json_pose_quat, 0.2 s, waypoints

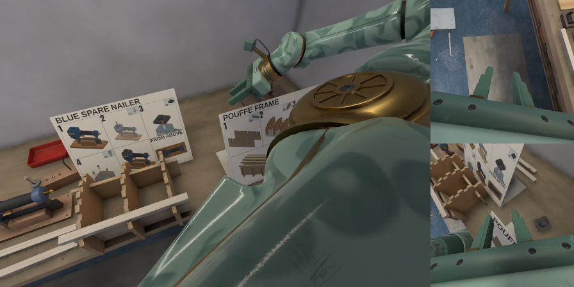R 288 -521 319, 62 33 -72, 46 -89 -1, 33. L 329 401 183, 48 34 -81, 58 -82 1, 33. Base. Head -55 52. Camera 33 -87 723, 38 -49 -78, -81 -58 -3
{"right": {"position": [0.288, -0.521, 0.319], "rotation": [0.092, -0.900, -0.220, -0.365], "gripper": 0.033}, "left": {"position": [0.329, 0.401, 0.183], "rotation": [0.092, -0.905, -0.289, -0.297], "gripper": 0.033}, "base": [0.000, 0.000, 0.000], "head": [-0.952, 0.902]}

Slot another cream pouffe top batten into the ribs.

{"right": {"position": [0.301, -0.513, 0.320], "rotation": [0.092, -0.901, -0.222, -0.360]}, "left": {"position": [0.341, 0.408, 0.179], "rotation": [0.091, -0.907, -0.290, -0.291]}, "base": [-0.009, -0.031, 0.062], "head": [-0.951, 0.901]}
